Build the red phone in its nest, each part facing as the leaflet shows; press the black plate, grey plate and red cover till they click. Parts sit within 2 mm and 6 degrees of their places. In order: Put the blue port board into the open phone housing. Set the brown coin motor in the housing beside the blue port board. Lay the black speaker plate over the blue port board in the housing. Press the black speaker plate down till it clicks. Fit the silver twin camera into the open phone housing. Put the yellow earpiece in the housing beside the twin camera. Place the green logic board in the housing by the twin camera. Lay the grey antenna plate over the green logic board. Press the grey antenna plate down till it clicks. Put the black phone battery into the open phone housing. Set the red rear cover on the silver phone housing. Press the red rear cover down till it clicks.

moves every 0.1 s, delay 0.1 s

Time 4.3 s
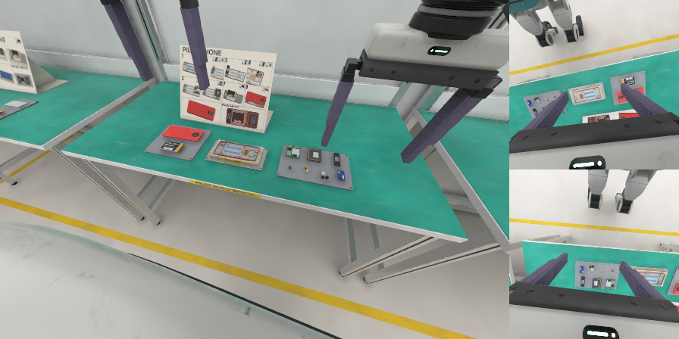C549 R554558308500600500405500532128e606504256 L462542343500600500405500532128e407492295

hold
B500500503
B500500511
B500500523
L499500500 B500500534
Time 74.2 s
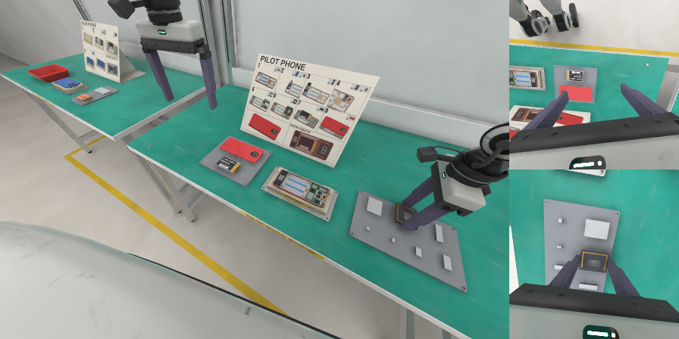C549 R609613303500600500552500585068e631531233 L459564364500600500405500532128e413501305

R500489500
hold
hold
R493498502
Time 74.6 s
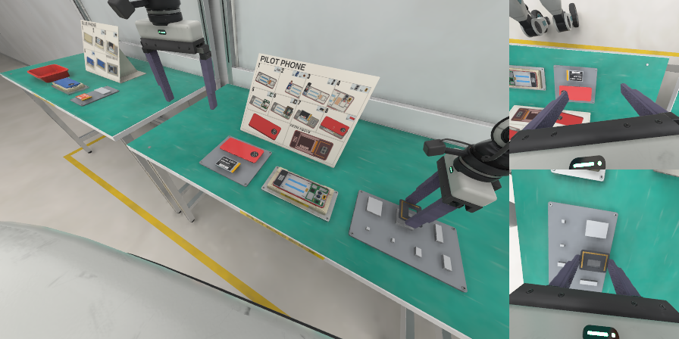C549 R609610303500600500552500585068e631530232 L459564364500600500405500532128e413501305

R484495505
R474493508e493491514
R465493510
R458493512
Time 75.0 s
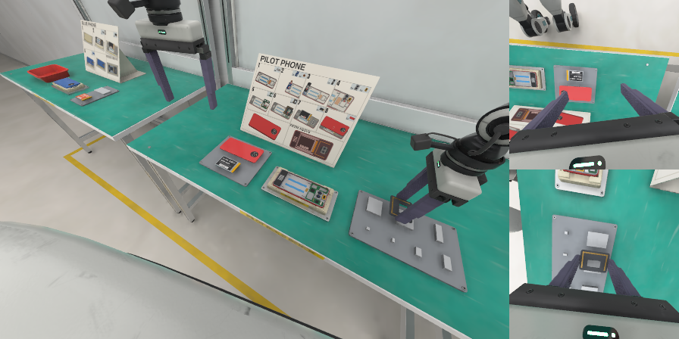C549 R598607306500600500552500585068e628527238 L459564364500600500405500532128e413501305

R453495513
R451497514501500501500
R450498514
R451500514
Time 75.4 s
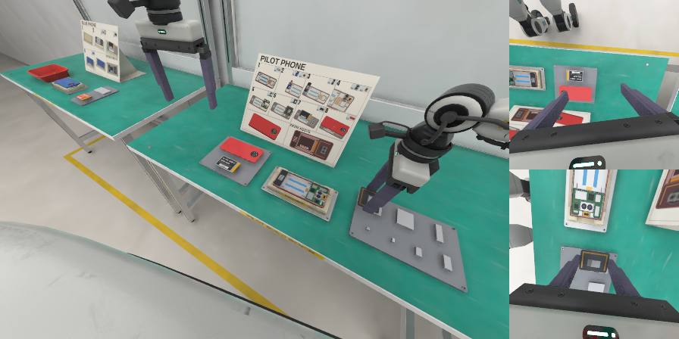C549 R580606311500600500552500585068e622526248 L459564364500600500405500532128e413501305

R452502514e472497532
R456504513e473498528
R462506511e475502524
R470507509e480503518
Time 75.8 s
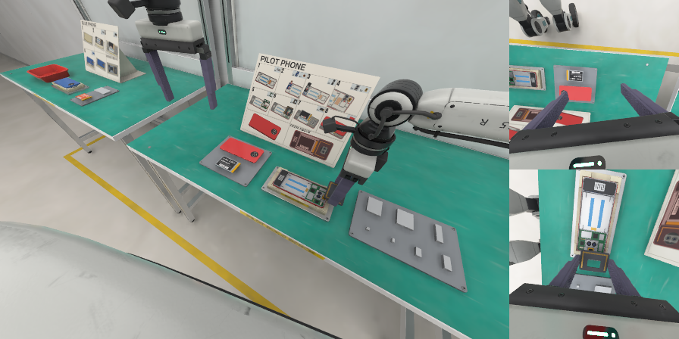C549 R559607317500600500552500585068e611525262 L459564364500600500405500532128e413501305

R479508506
R488507504
R494506502
R497503501
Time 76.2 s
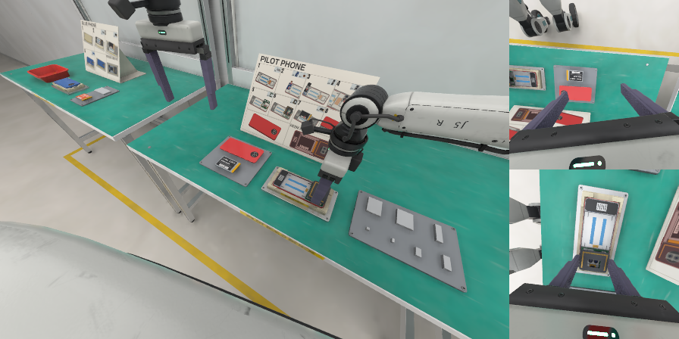C549 R551611320500600500552500585068e604527268 L459564364500600500405500532128e413501305

hold
hold
hold
R500501500
R500503499
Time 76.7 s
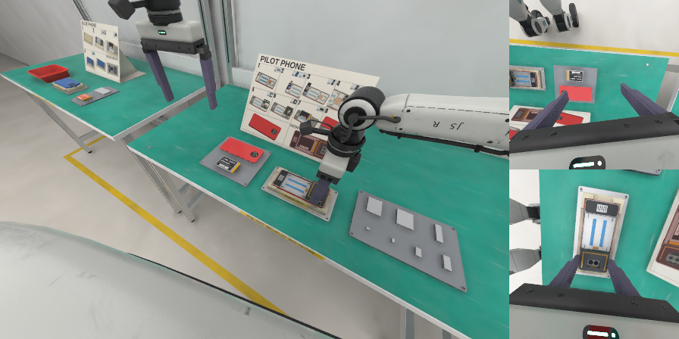C549 R551611320500600501552500585068e604527268 L459564364500600500405500532128e413501305

R500503499
R500503500
R500502500
R500502500499500499506
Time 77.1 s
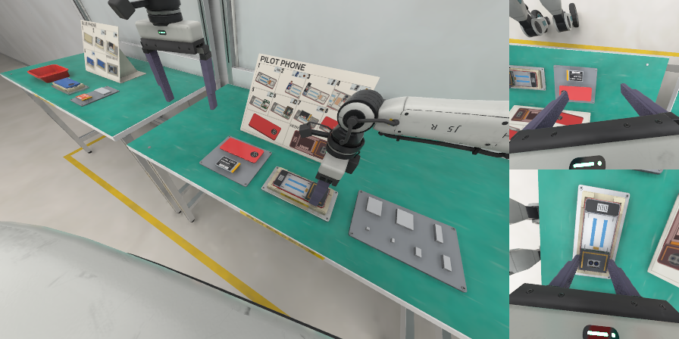C549 R551612320500600500552500585068e604528269 L459564364500600500405500532128e413501305

hold
R500500500500500500500
hold
hold
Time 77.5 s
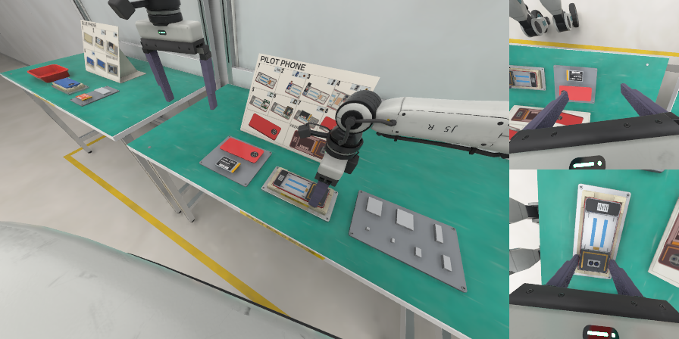C549 R551612320500600500552500585074e603528269 L459564364500600500405500532128e413501305

R500498500
R500496500
R500494500
R500494500
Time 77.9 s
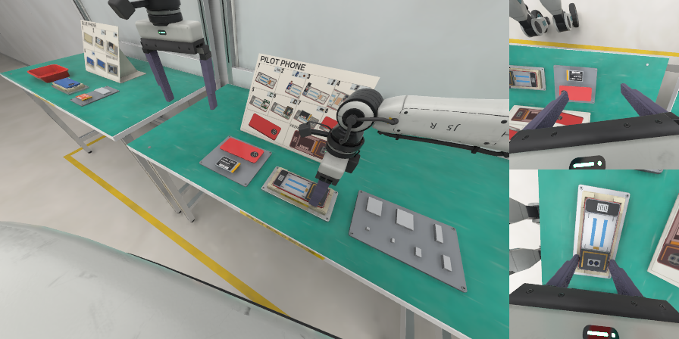C549 R551611320500600500552500585074e603527269 L459564364500600500405500532128e413501305

R500496500
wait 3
R500500500500500500465
hold
hold
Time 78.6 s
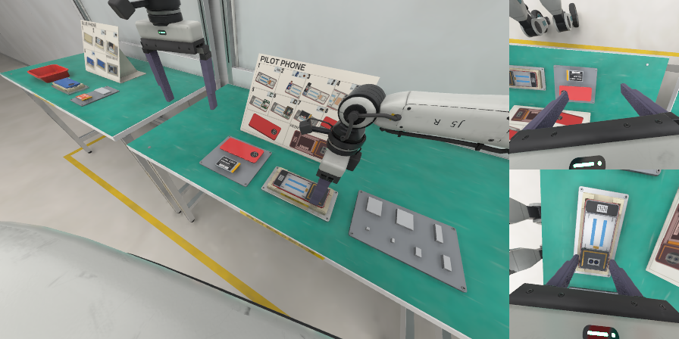C549 R551610320500600500552500585074e603526269 L459564364500600500405500532128e413501305

hold
hold
hold
R500502500
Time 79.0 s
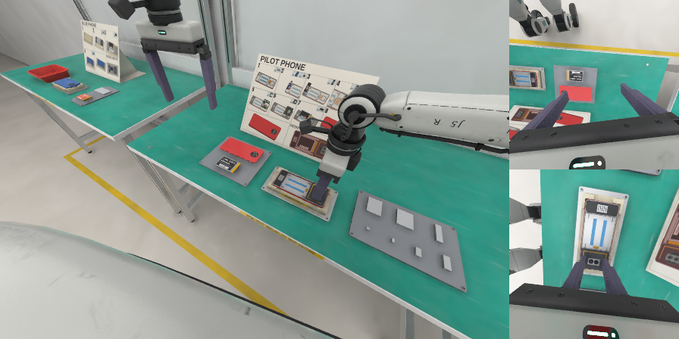C549 R551610320500600500552500585039e603526269 L459564364500600500405500532128e413501305

R500506500
R500508500
R500507500
R500506500
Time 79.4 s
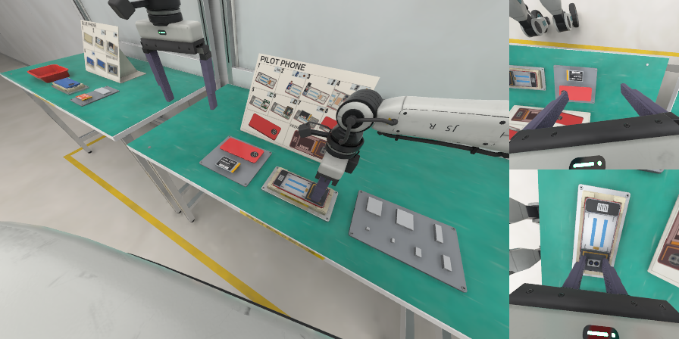C549 R551612320500600500552500585039e603528269 L459564364500600500405500532128e413501305

R500508500
R500511500
R500514500
R500516500
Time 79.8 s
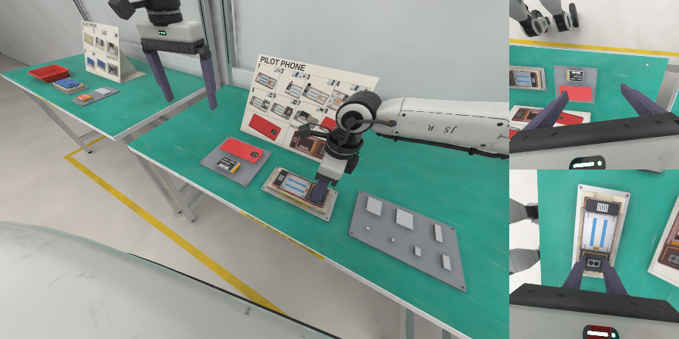C549 R551613320500600501552499585039e603528269 L459564364500600500405500532128e413501305

hold
R500515500
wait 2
R500506500
R500499500
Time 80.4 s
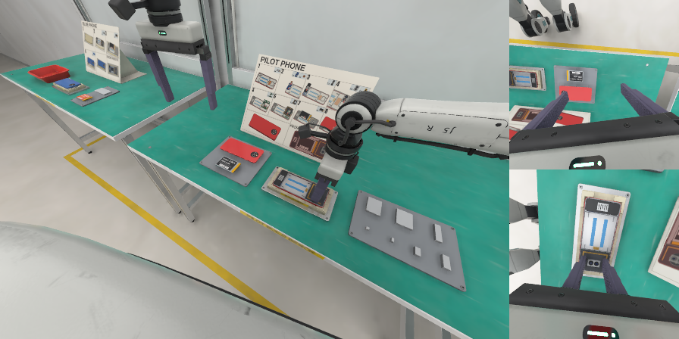C549 R551613320500600500552500585039e603528270 L459564364500600500405500532128e413501305

R500494500
R500490499
R503486497
R508483495
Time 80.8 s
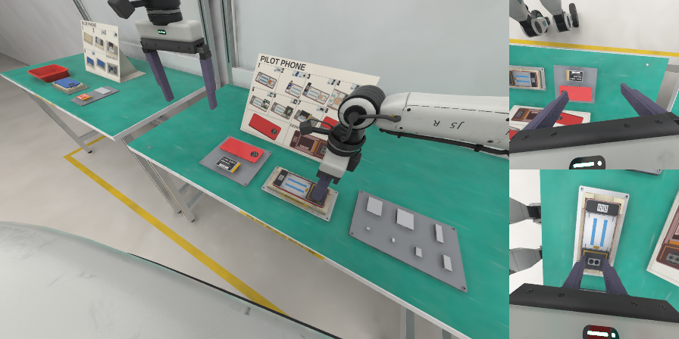C549 R551609319500600500552500585039e604526268 L459564364500600500405500532128e413501305

R514478489
R521473483
R529473477
R535476472e529486464
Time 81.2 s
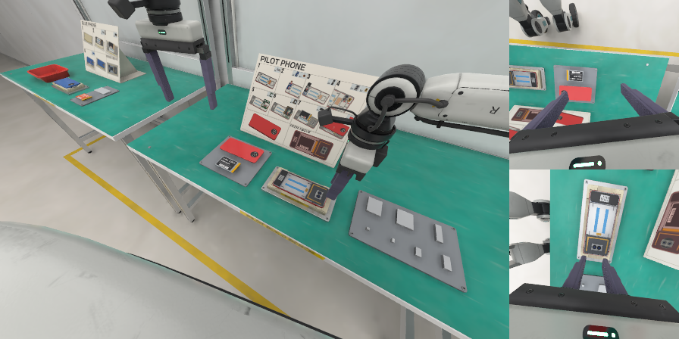C549 R558599313500600501552499585039e610522262 L459564364500600500405500532128e413501305

R538480469
R540484468
R541487468
R542489467
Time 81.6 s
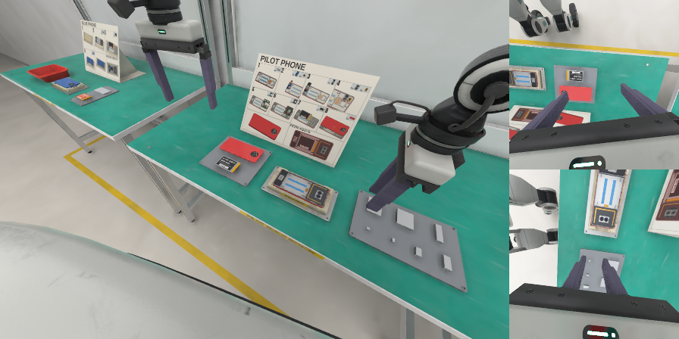C549 R578590298500600501552499585039e626519240 L459564364500600500405500532128e413501305

R542492466
R542494467
R542495467
R541496468e510512452
